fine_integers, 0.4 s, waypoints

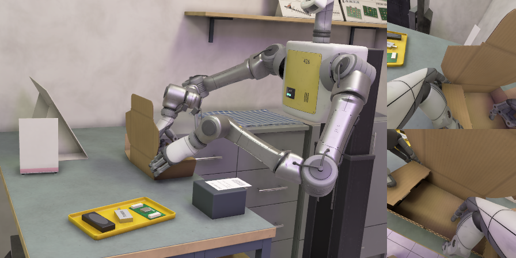R 583 -138 31, -34 14 -93, 94 4 -33, 34, tips 13 17 134, 16 87 135, 7 47 80, -11 44 71. L 640 35 70, -8 -79 -60, -93 -15 32, 97, tips 10 3 134, 27 -110 136, 6 -110 136, -11 -114 131. Base. Camera 1139 1469 522, -37 -90 -22, -93 36 6
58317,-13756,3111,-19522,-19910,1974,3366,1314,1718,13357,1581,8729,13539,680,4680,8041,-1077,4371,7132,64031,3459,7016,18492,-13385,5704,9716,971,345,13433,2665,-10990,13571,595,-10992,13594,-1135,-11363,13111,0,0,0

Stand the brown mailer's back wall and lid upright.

58067,-13585,2383,-19329,-19807,2197,3545,1309,1987,13356,1711,9665,13567,681,4681,8050,-1076,4376,7187,63505,2774,6212,18080,-14358,6490,9648,966,563,13345,2657,-10294,13768,701,-11086,13592,-1126,-11281,13116,16,-4,-3
